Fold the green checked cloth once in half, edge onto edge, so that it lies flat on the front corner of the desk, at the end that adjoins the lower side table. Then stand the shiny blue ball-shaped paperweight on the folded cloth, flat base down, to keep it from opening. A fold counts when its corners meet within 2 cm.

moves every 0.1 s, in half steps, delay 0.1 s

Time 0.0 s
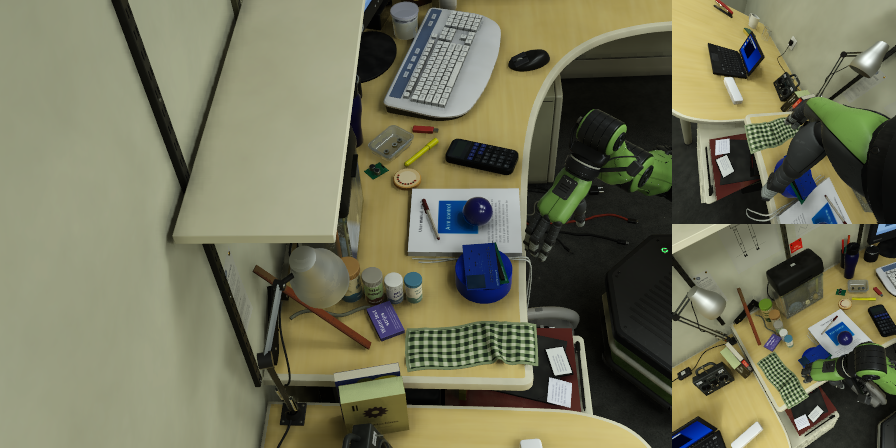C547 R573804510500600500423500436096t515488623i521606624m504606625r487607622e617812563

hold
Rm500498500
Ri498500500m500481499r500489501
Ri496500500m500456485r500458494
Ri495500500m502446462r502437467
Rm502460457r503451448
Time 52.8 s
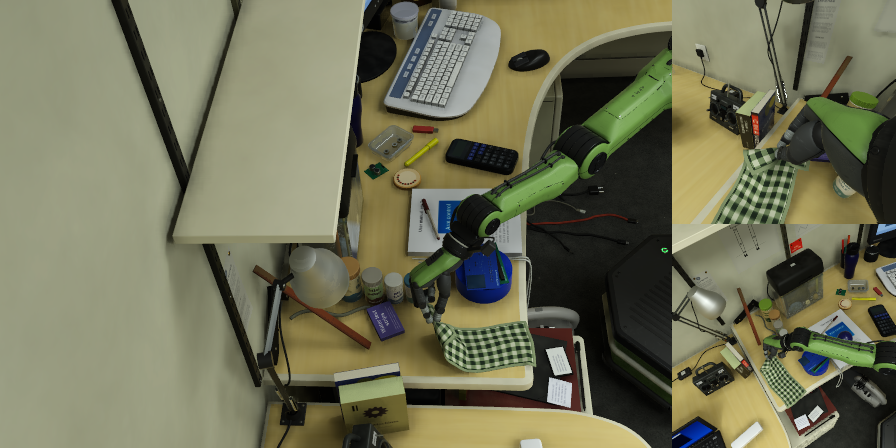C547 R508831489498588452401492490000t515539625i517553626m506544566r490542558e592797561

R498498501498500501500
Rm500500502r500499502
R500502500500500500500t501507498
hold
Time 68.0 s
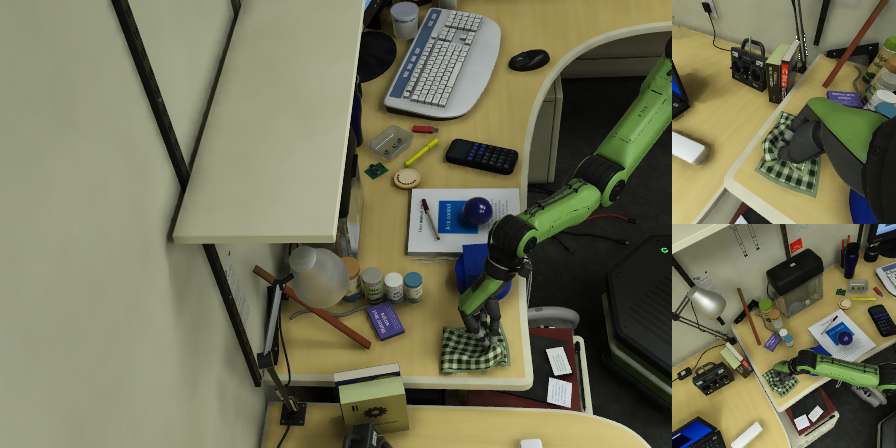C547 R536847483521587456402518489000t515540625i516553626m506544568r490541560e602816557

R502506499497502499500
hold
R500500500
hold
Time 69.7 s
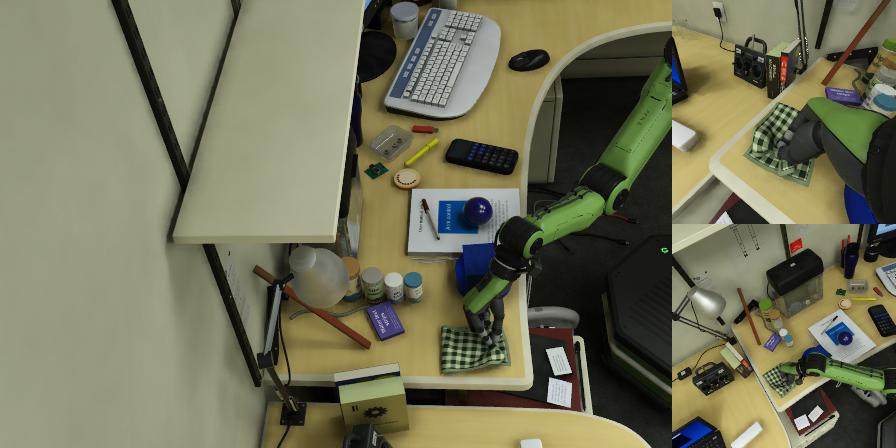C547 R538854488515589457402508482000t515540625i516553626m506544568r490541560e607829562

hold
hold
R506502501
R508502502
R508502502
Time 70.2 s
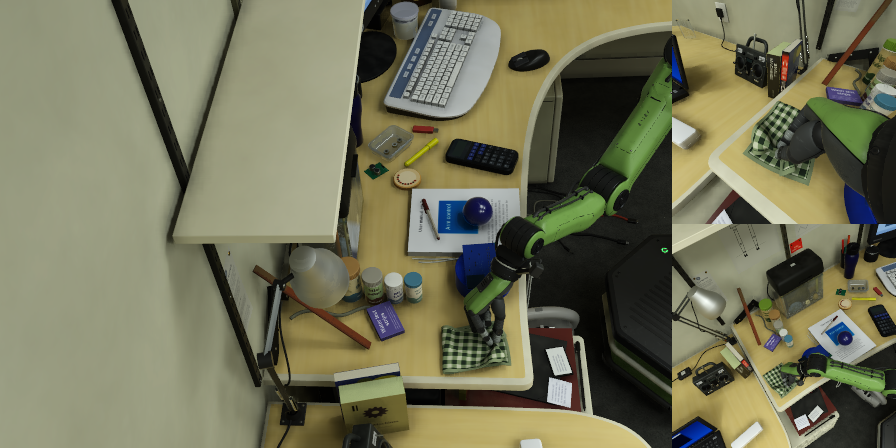C547 R539854488515589457402508482000t515540625i516553626m506544568r490541560e608830563

R508500502500500500500
hold
hold
hold
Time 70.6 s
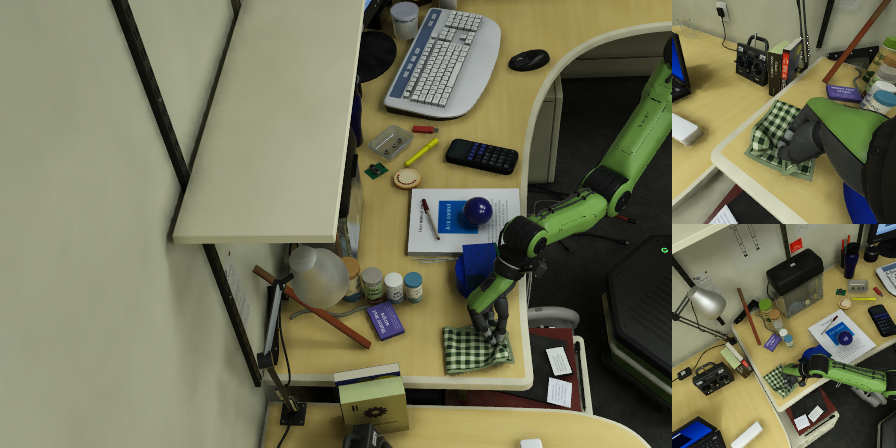C547 R540854489516589457402508481000t515540625i516553626m506544568r490541560e609832563

hold
hold
hold
R501500497500500500500
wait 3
Rt501506498i501492498m500500501
Rt501500499i500499499m500499503r500500502
Rt500493499i499507499m500499505r500499505
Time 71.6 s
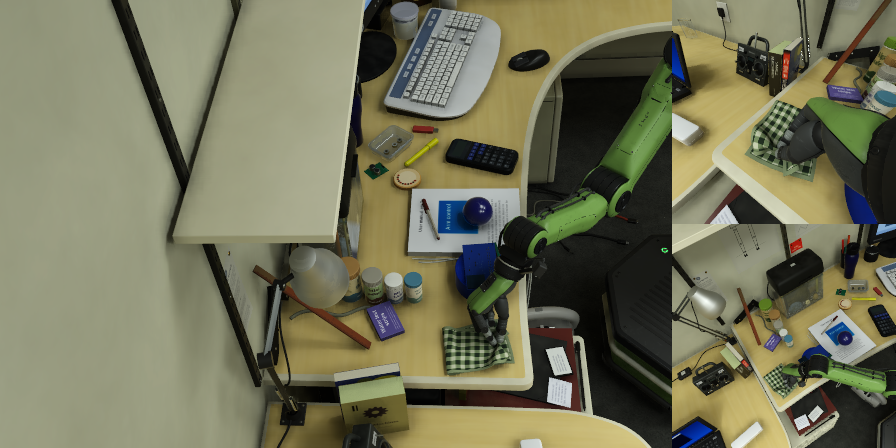C547 R540854489516589457402508481000t515539625i516553626m506544569r490541561e609831563

Rt500492499i499510499m500500505r500499505
Rt500492500i499510500m500500502
Rm500500501
Ri499502500
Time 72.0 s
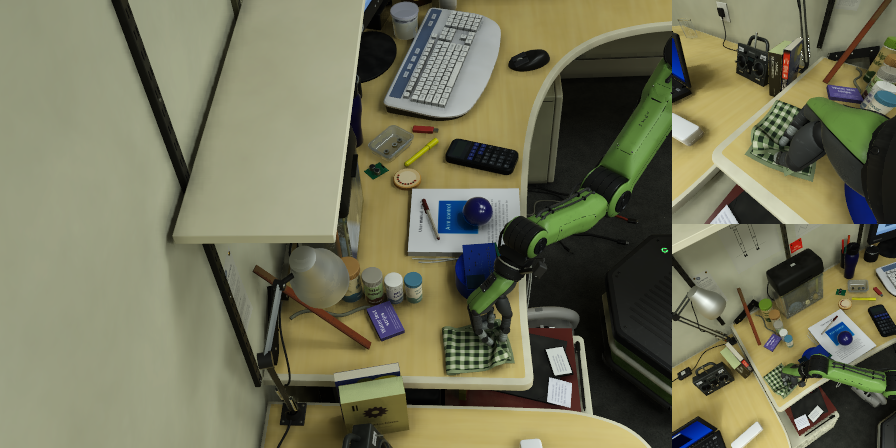C547 R540854489516589457402508481006t515532624i516561625m506544574r490540566e609831563

hold
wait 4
R500494500
R500486500501498502500
R502476499503494505500
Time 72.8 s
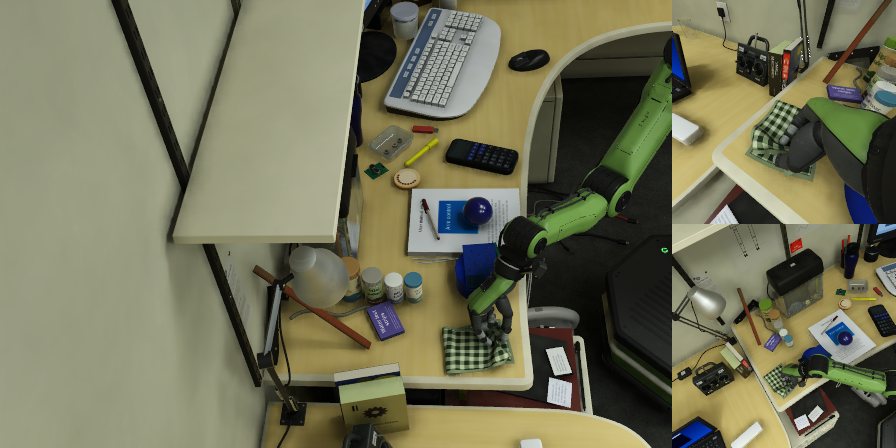C547 R540854489516589457402508481009t515530625i515563625m506543574r490540566e609831563

R502468499506492506500
R504462500506490506500
R509462504506490506500
R513464506506490506500
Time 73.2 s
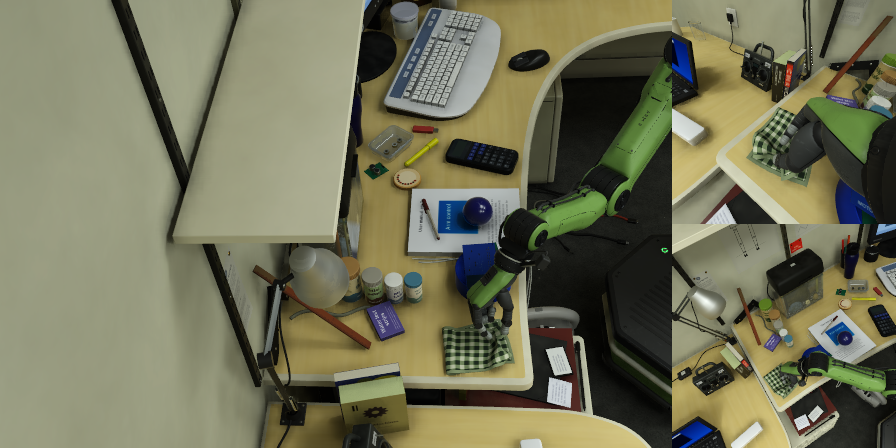C547 R541848489515591460403505476009t515530625i515563625m506543574r490540566e608829562

R515468505503490505500
R517474504503492505500
R515482505502494503500
R509488504501496502500
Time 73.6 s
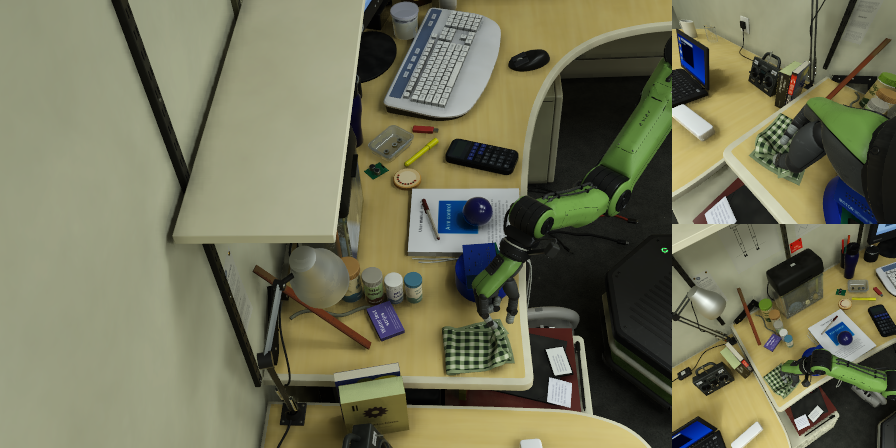C547 R543841490514592464405502469009t515530625i515563625m506543574r490540566e608829561

R506494501
hold
hold
hold
Rt504502500i500504501m500500501
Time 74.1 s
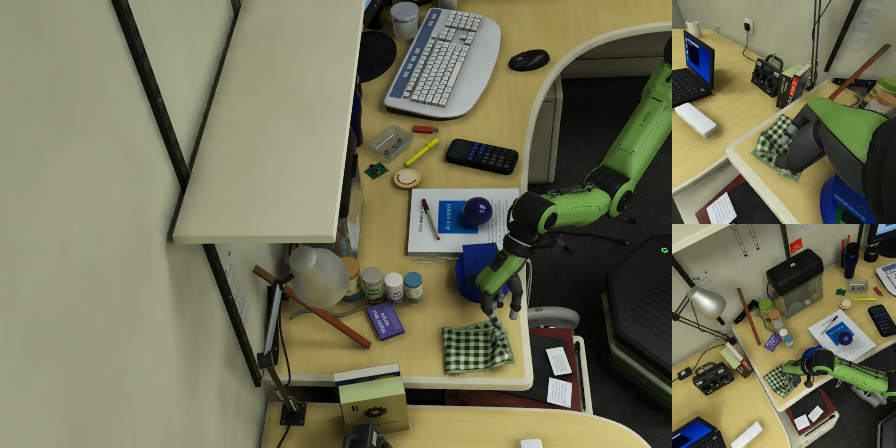C547 R545839491514593465405502467009t515530625i515563625m506543574r490540566e609829561

Rt527513497i499523501m499500514r500499507
Rt546532485i501552493m497529546r498508533
Rt544548469i508564479m495582543r495549553
Rt520555458i509550476m498601513r492593531
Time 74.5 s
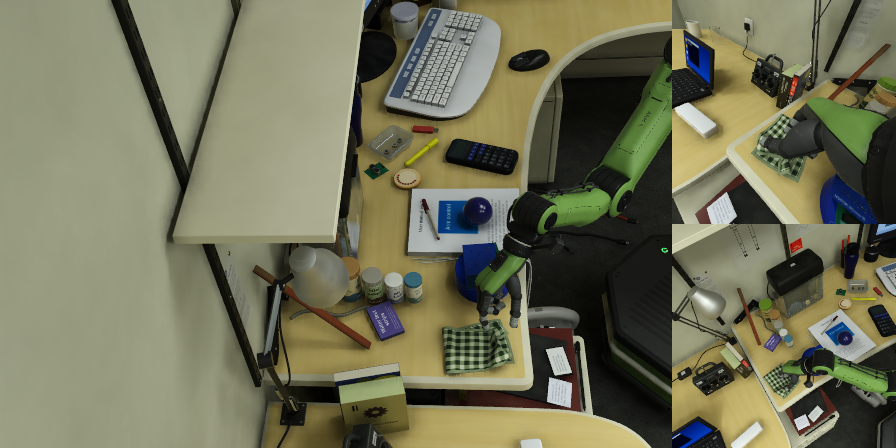C547 R545839491514593465405502468014t554550617i515602623m504556611r490542590e609829561

Rt496544464i509527480m501573485r494590499
Rt487525479i505511490r499551481
Rt491508495i502501499m501506495
Rt497494505i495478518m500481511r501497502
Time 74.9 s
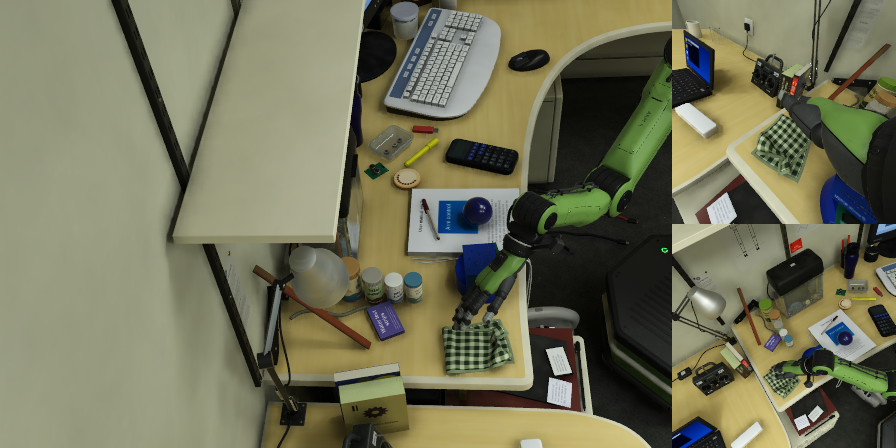C547 R545839491514593465405502468027t559602575i526641600m504647608r483639604e609829561

Rt495479512i491445529m500433515r502451517
Rt485466512i492421521m501405482r505411496
Rt473458502i498432506m502425456r506417461
Rt473464494i501462497m501467458r506455450
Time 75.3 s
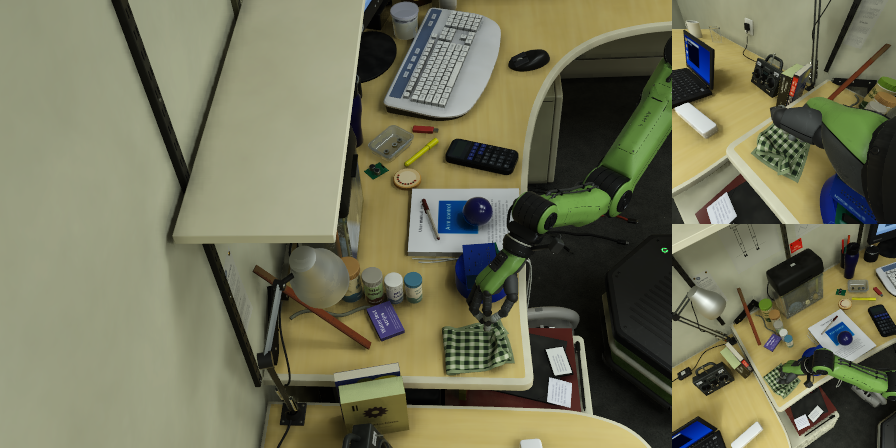C547 R545839491514593465405502468000t547576588i516573629m505560609r486565612e609829561

Rt480476493m501493481
Rt490489497m501498493
Rt496497498i500497499m501500495r500500495
R501500502504496502500t499499499i500497499
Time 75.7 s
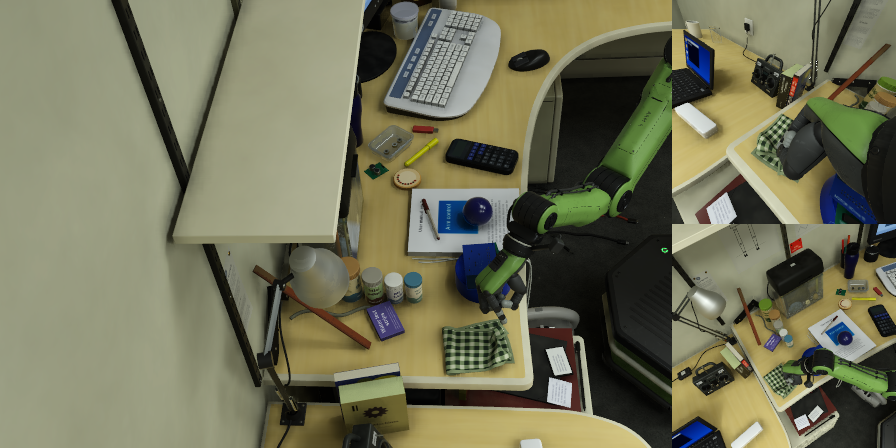C547 R545839491514593465405501468000t523546582i517551625m506543577r490540570e609829561

R504504502510488505500t499499499
R508506505516480507500t498499498
R509506506517476508500
R509506506518474510500
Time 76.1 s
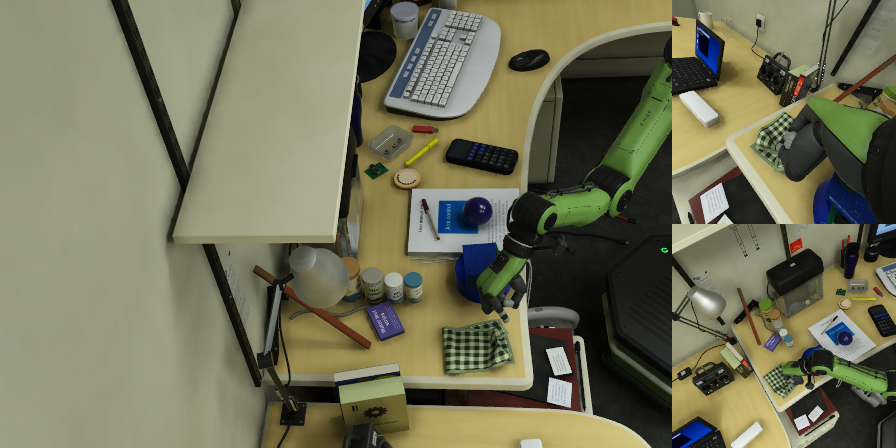C547 R546840492513596474409501458000t522545581i517548625m507544574r490540567e608828561

R509508506518474510500
R510510505516474511500
R509512504515472512500
R508514502515472512500
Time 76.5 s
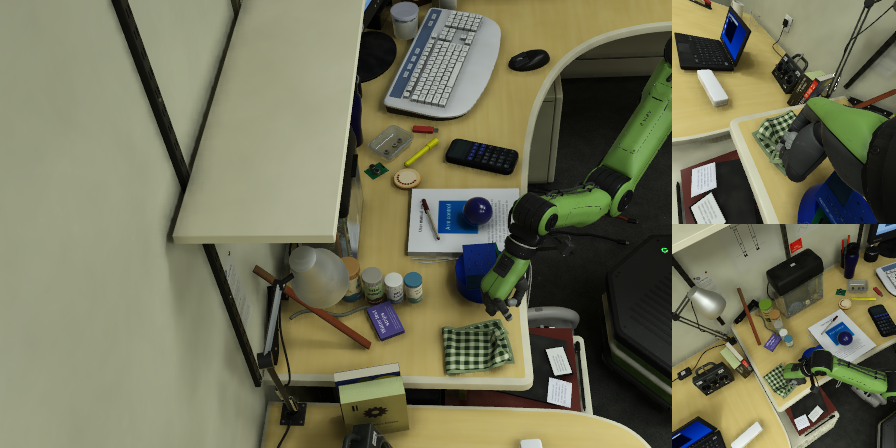C547 R547842494509599488419500441000t521544580i517548625m507544574r490540567e609828560

R506516501515472512500
R504516500513472513500
R504516500513474513500
R503514498510474513500
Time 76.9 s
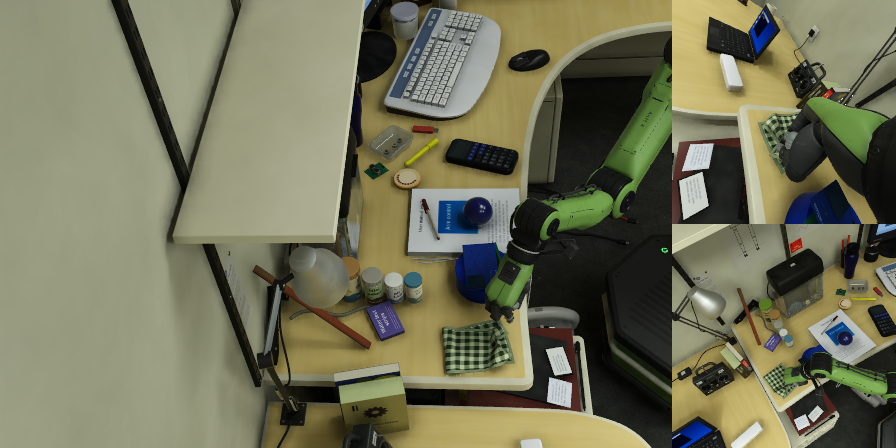C547 R548846494500600500434500425000t521544580i517548625m507544574r490540567e610829559

R503512498508476514500
R502510499507480512500
R502510499506484510500
R502508499504490507500
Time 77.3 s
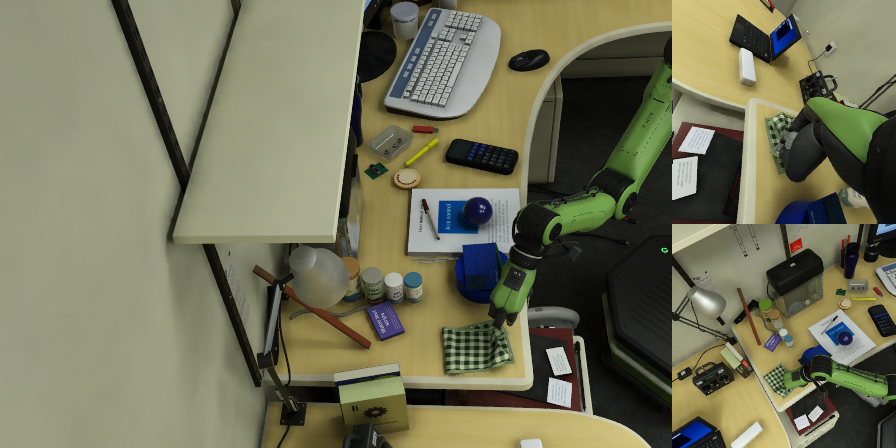C547 R548848494491599506447500415000t521544580i517548625m507544574r490540567e611830559

hold
hold
R500508500
R500516500
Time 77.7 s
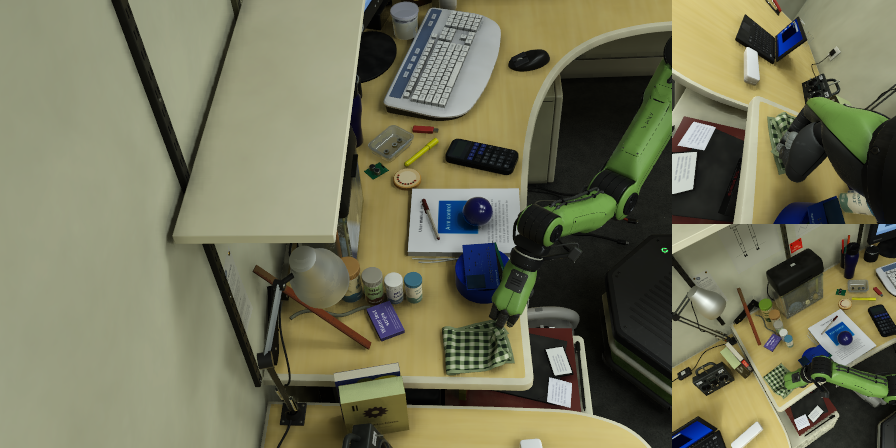C547 R548849494488599506450500414000t521544580i517548625m507544574r490540567e612830559

R499520498
R499516498
R500510500
hold
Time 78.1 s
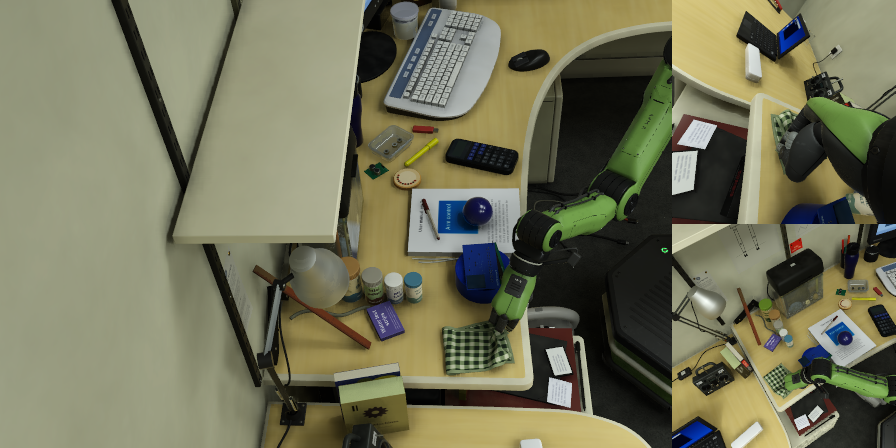C547 R548853494489599506449500414000t521544580i517548625m507544574r490540567e612831560

hold
R500502500
R503504501
R503506501499502498500
R502508499
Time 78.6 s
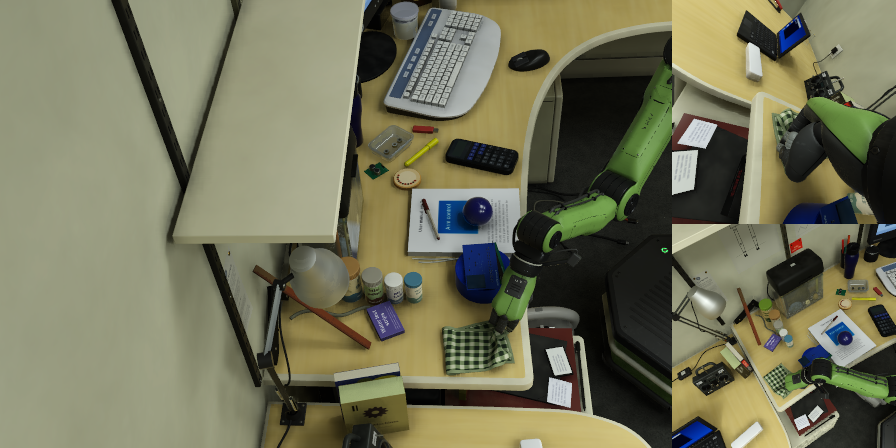C547 R548854494489599506449500414000t521544580i517548625m507544574r490540567e612832560

R502508499
R502506499502500499500
hold
R500500500
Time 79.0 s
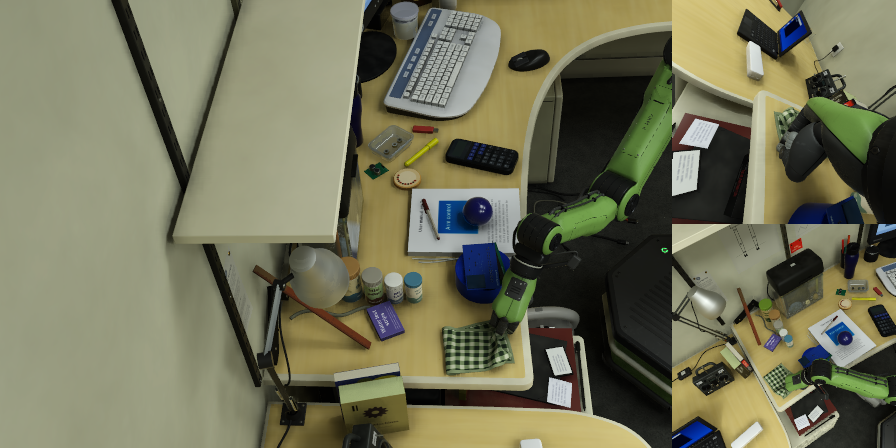C547 R549855494490599507449500414000t521544580i517548625m507544574r490540567e613832560

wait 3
R501502502
R501502502499498503500
hold
R502500499500500500500i500499500
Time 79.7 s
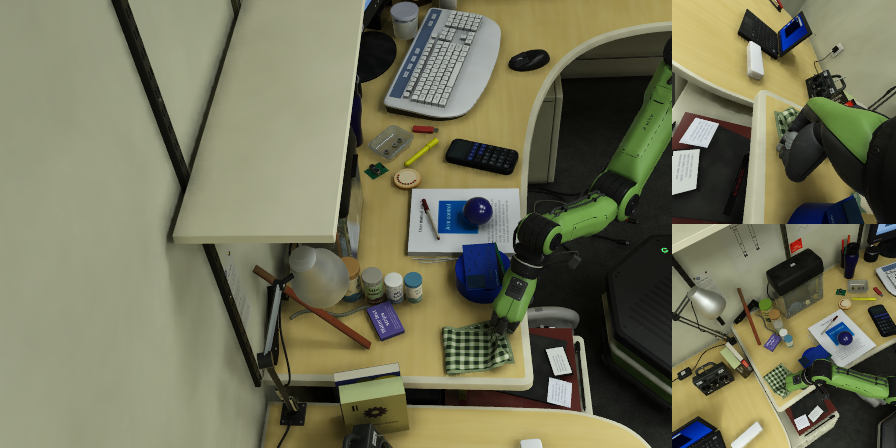C547 R549855494489599506449499414000t521544580i517548625m507544574r490540567e613833561

hold
R500500500
R502500503i500501500
R506500506
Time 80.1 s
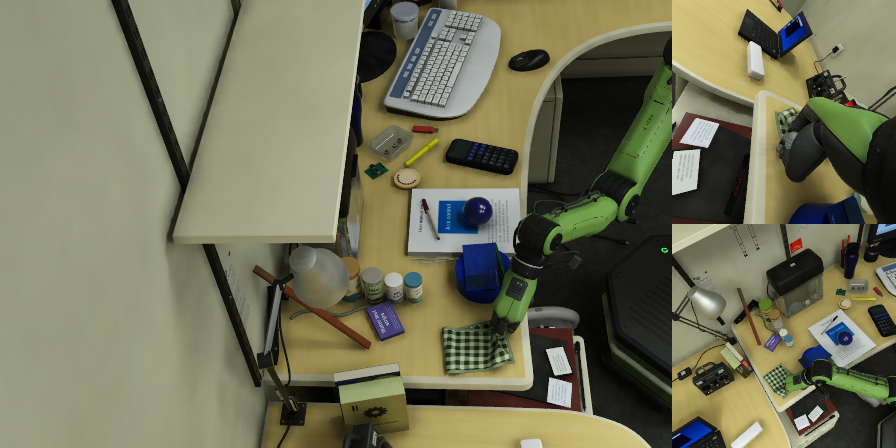C547 R549855494489599506449500414000t521544580i517546624m507544574r490540567e613833560

R508500509
R506498510i500502501
R502500511i500502501
R501500509
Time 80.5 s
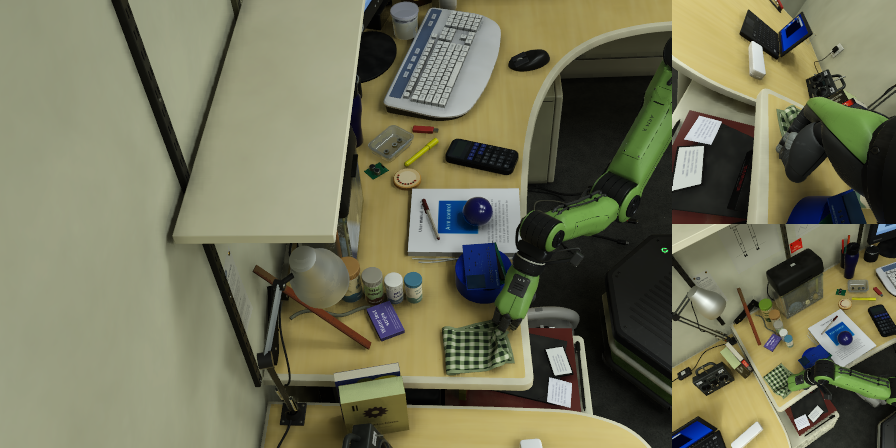C547 R550855496489599506449500414000t521544580i518546624m507544574r490540567e614835561

R501500506502500499500
hold
Ri499500500
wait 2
R499492498
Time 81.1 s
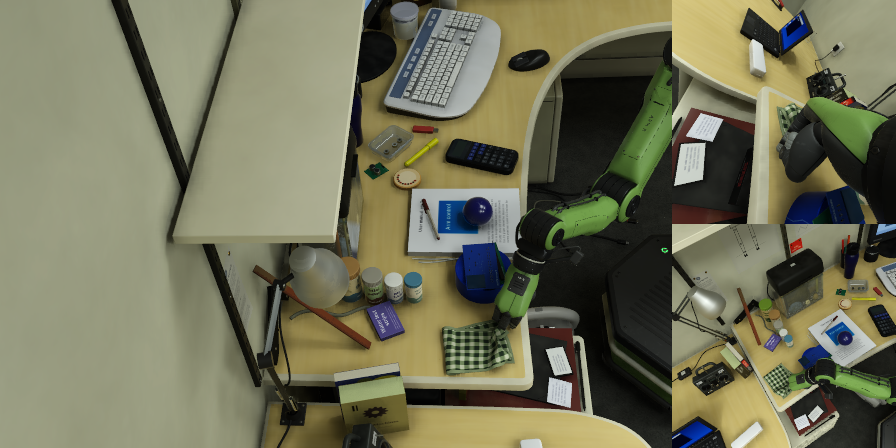C547 R550855497489599507449501414000t521544580i517548624m507544574r490540567e614835562

R499482498
R495478496
R492480495
R491482496499500503500
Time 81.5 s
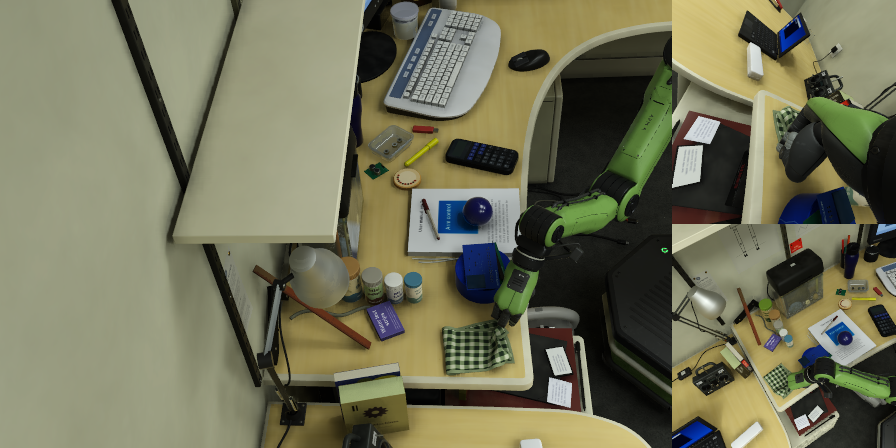C547 R549851497489599507449500414000t521544580i517548624m507544574r490540567e613833561

R491484496
R495490496
hold
R500500500
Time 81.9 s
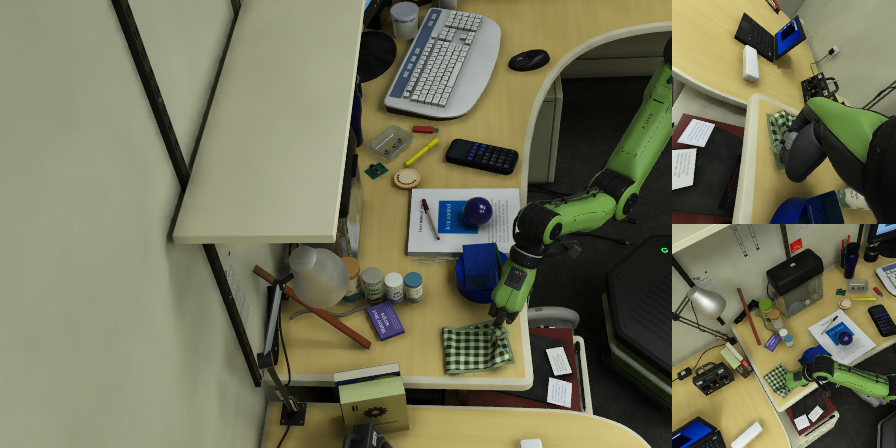C547 R548849496488599507449499414000t521544580i517548624m507544574r490540567e612831560

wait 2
R500506496
R499512491501500497500
R498516489
R499516491
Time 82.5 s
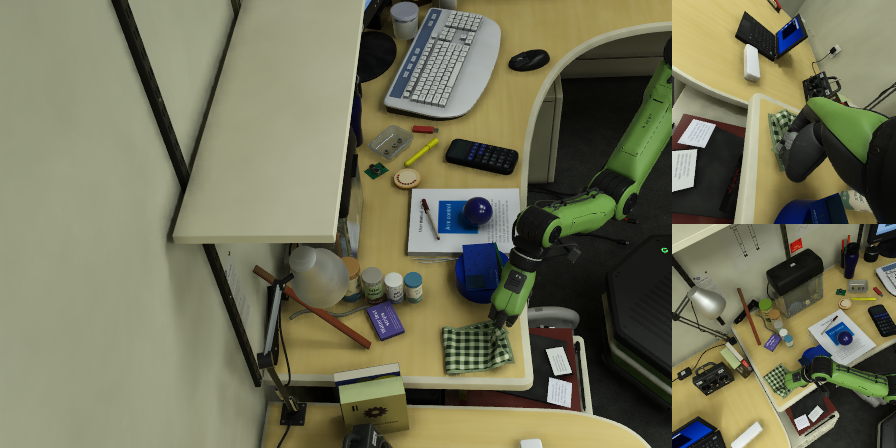C547 R548851495489599507449500414000t521544580i517548624m507544574r490540567e611831560

R501518494
R501516497
hold
hold
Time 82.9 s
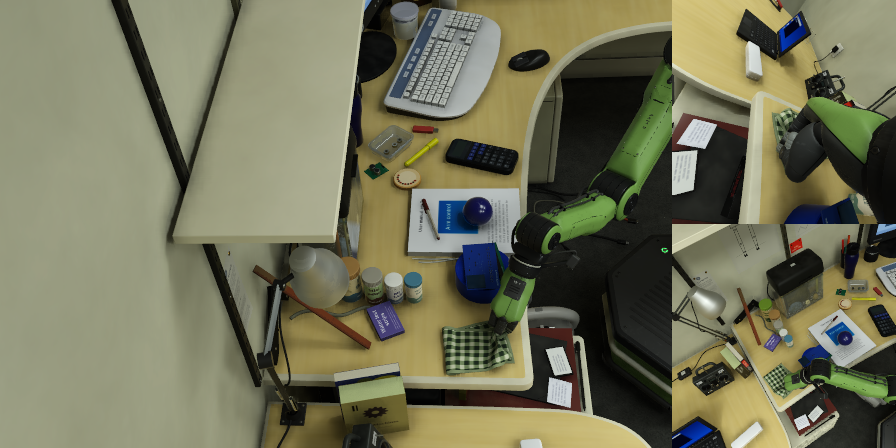C547 R548854494489599507449500414000t521544580i517548624m507544574r490540567e612831560

R500500500
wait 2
R500502500
R500504500
R502506499
R502506499
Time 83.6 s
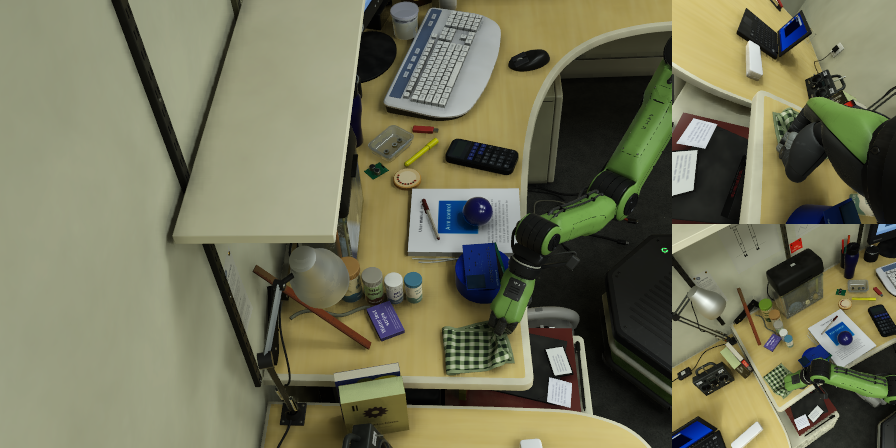C547 R548855494489599507449500414000t521544580i517548624m507544574r490540567e612832560

R501506497
hold
R500506500500500500500i500501500
hold
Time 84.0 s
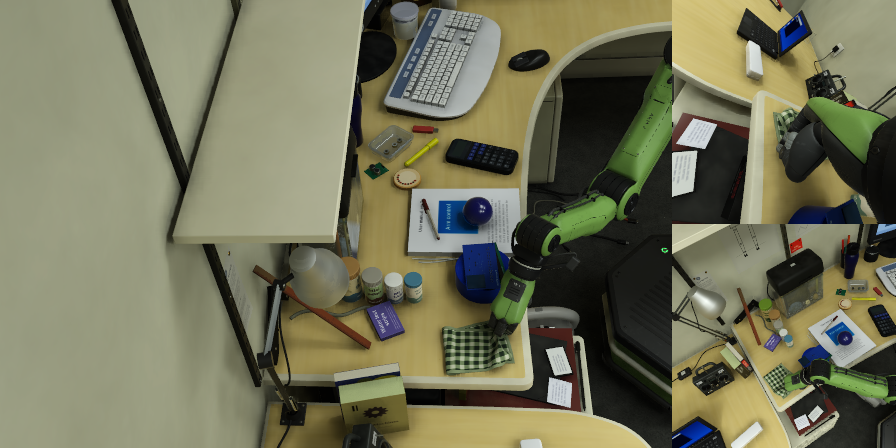C547 R548855494489599506449500414000t521544580i517546624m507544574r490540567e612832560

hold
hold
R505504504
R509504506i499503501
R508504509
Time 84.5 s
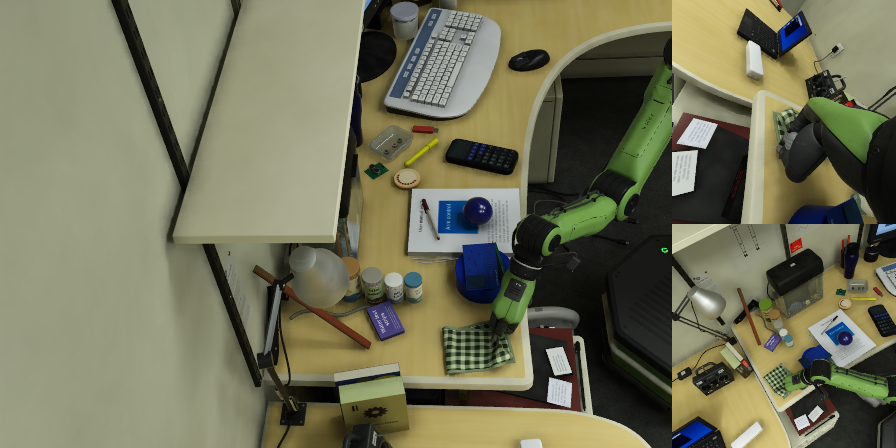C547 R548855494489599506449500414000t521544580i518546624m507544574r490540567e612832560

R506506510i499504501
R507506512
R506506513i499504501
hold
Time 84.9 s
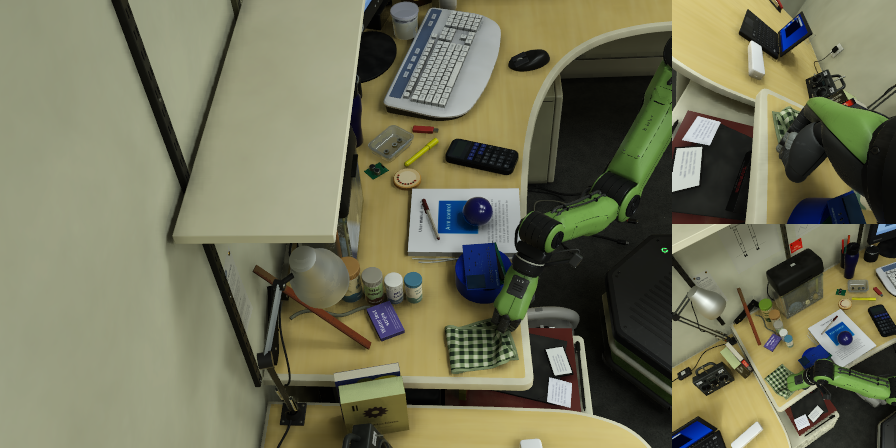C547 R550855496489599506449499414000t521544580i517547624m507544574r490540567e614834561

Ri499505502
hold
hold
R498508497
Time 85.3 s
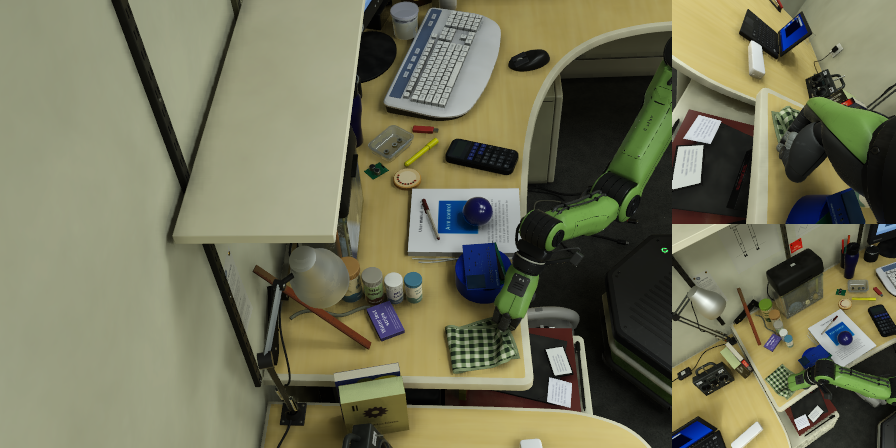C547 R550855497489599506449500414000t521544580i517548625m507544574r490540567e614835562

R495508492
R494508487
R494508487
R494508487i500502501
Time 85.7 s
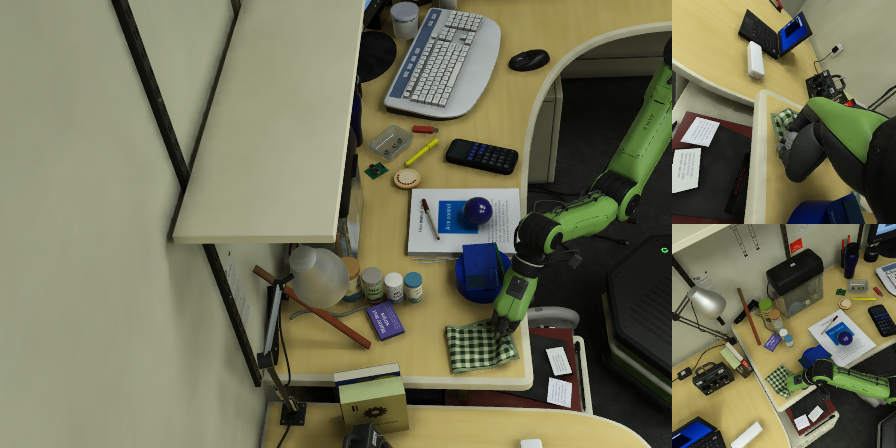C547 R549855494489599506449500414000t521544580i517548624m507544574r490540567e613833560

R493508485i499504501
R493508485499500498500
R497506488
R497504492i499506502
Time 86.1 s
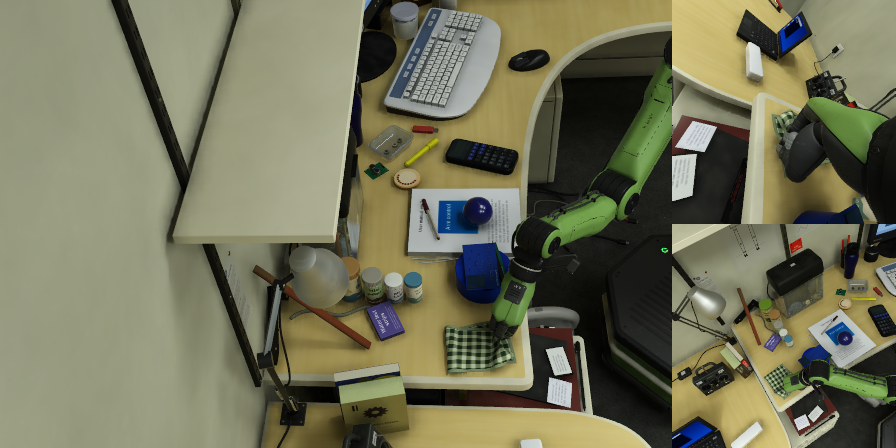C547 R548855492489599506449500414000t521544580i518546624m507544574r490540567e612831559

R500502496
R500494500i499506502
R500486500
R499474498
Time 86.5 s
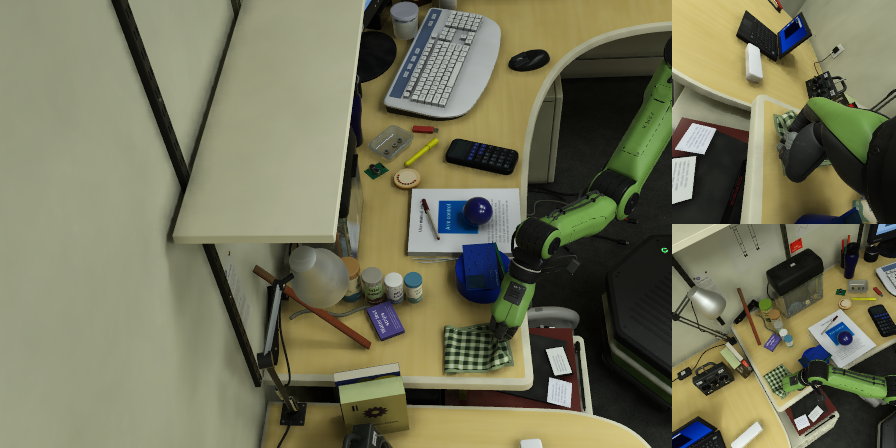C547 R548855491490599506449500414000t521544580i517551626m507544574r490540567e612830559

R500464500i500497499
R500464500497510495500i501496499
R500472500493520488500
R499476503490526485500
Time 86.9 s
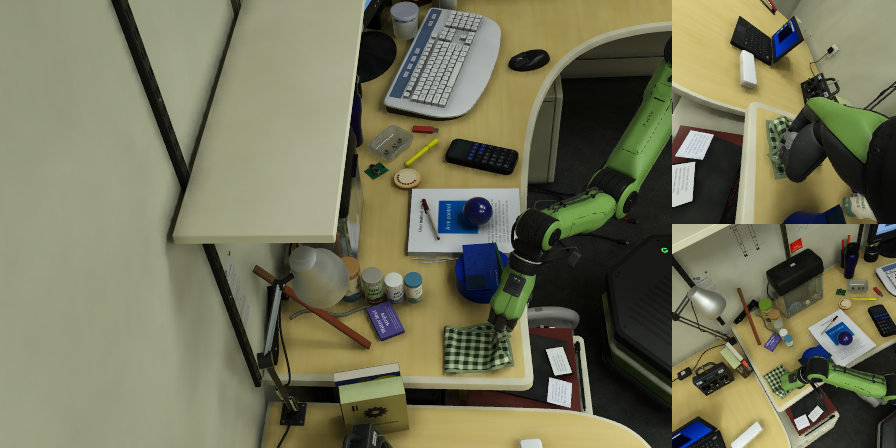C547 R548847491494600504443500418000t521544580i517549625m507544574r490540567e610827558

R500474507488530484500
R500476514488530484500
R501480521488530484500
R503486527487532487500
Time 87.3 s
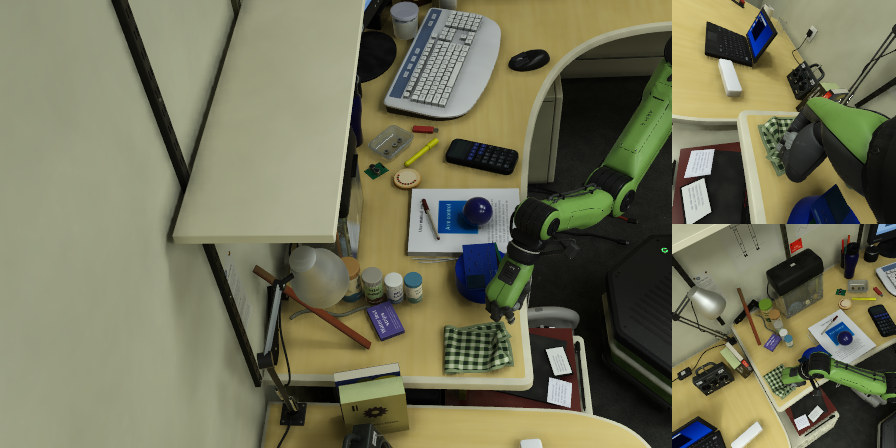C547 R548843493504600496428500430000t521544580i517548625m507544574r490540567e609826558

R504490528485532488500
R505492530484532489500
R504492528485530491500
R505494527485528491500
